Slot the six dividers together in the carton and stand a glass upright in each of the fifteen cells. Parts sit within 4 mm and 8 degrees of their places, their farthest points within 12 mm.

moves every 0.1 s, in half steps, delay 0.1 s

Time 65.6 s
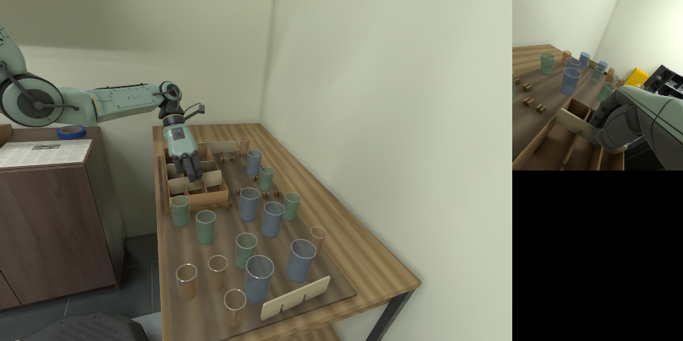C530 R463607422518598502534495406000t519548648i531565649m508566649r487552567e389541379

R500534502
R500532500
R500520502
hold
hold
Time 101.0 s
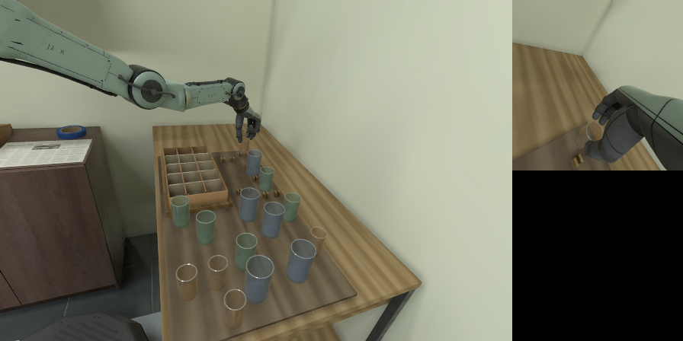C530 R500608513500600500560500580042t520525649i531587650m509586650r487549580e430540422

Rt500504500i500495500m500495500
Rt500499500i500495500m499500500
Rt500502499i500499499m500499499
Rt500507499i500498500m500497499r500500498
Rt501510499i500498500m500496499r500500496
Rt501508499i500497499
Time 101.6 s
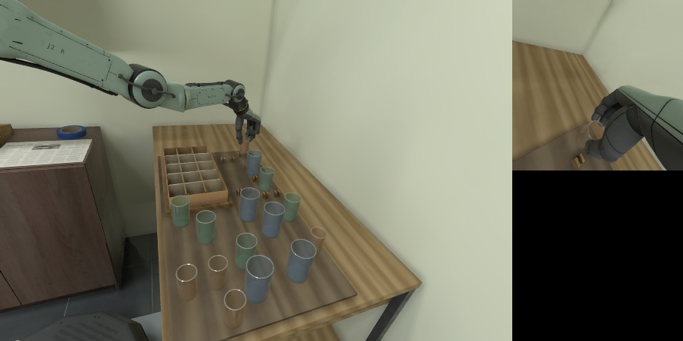C530 R501609513500600500560500580037t520527649i531583650m508583650r487549579e431539422

Rt500508499i499496499m500495499r500500496
Rr500500497
Rr500500497
R500498500t500509498r500501497
R500488500i500496499r500501497e498492500
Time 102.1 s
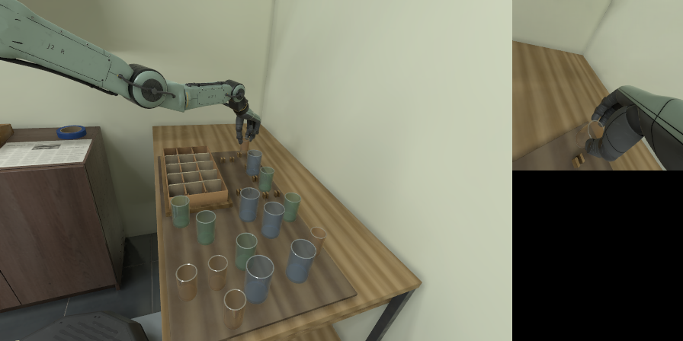C530 R500609513500600500560500580036t520527649i531582650m508582650r487549573e431539422

R500472500r500501497e498476500
R500458500m500494498r500501497e498464500
R498452500e498462500
R498456500t501510498i499495499r500501498e498462500
R500468500t501511498e500458502
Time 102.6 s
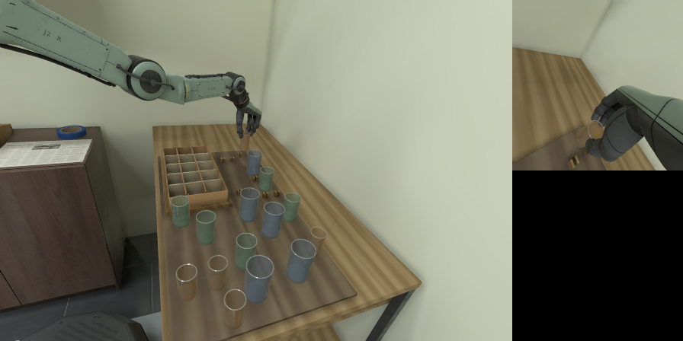C530 R500599513500600500560500580036t520528649i531582650m509582650r487551568e430531422

R500484500m499494498e500470502
hold
hold
hold
hold
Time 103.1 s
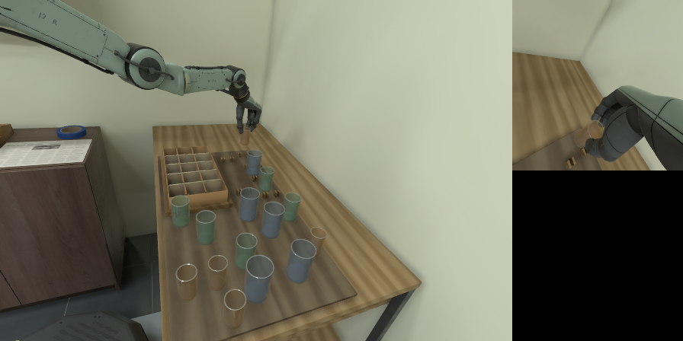C530 R500596513500600500560500580035t520528649i531582650m508582650r487551568e430527422

R494492496
R487486491500504500500
R473486484500506500500
R462486479500508500500
R456490474498510500500
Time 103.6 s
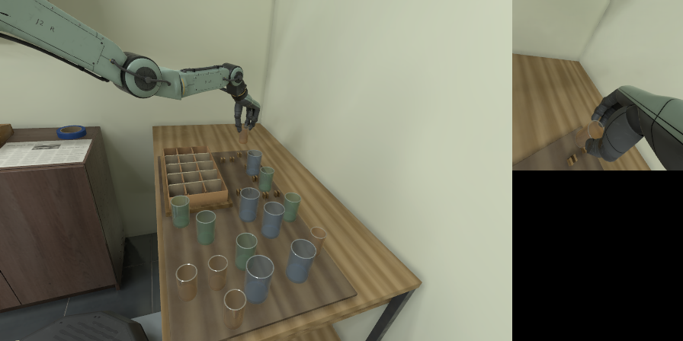C530 R496594511500600501563500578035t520528649i531582650m508582650r487551567e425538417

R447492470498512500500
R437494465500514500500
R431494461500516500500
R422494456498518500500
R416494451498518502500
